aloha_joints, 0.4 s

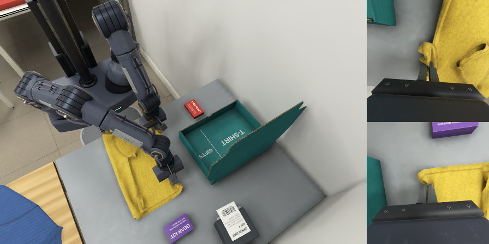R joints -31 76 -3 54 -33 46 51, 630 111 24, 34 2 -94, -2 -100 -3, 3. L joints -43 43 -43 122 17 28 -8, 373 161 32, 0 0 -100, 0 -100 0, 5. Torso joints 444. Base. Camera 887 -8 985, -43 27 -86, 53 85 0
[-0.748, 0.742, -0.757, 2.137, 0.303, 0.483, -0.142, 0.05, -0.548, 1.318, -0.053, 0.949, -0.569, 0.801, 0.893, 0.02, 0.444, 0.000, 0.000, 0.000]

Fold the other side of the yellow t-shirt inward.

[-0.926, 0.735, -0.840, 2.127, 0.302, 0.562, -0.048, 0.00, -0.481, 1.227, -0.004, 1.059, -0.552, 0.711, 0.830, 0.00, 0.444, 0.000, 0.000, 0.000]
